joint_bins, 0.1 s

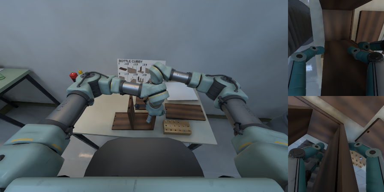R joints 77 21 -83 94 -133 117 -57, 468 -67 173, -15 1 -99, -1 -100 0, 64, tips 0 -40 147, 34 20 146, -34 20 147. L joints 80 6 -92 110 -147 113 97, 402 -54 173, 16 0 -99, 86 49 14, 64, tips 0 40 146, 35 -20 146, -35 -20 147. Torso joints 394. Base. Head 0 49. Camera 105 -1 686, 66 0 -76, 0 -100 0

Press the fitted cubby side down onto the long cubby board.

126 128 127 126 127 126 127 115 128 128 128 128 128 128 128 128 128 126 128 126 127 127 126 128 115 128 128 128 128 128 128 128 128 128 128 128 128 128 128 128
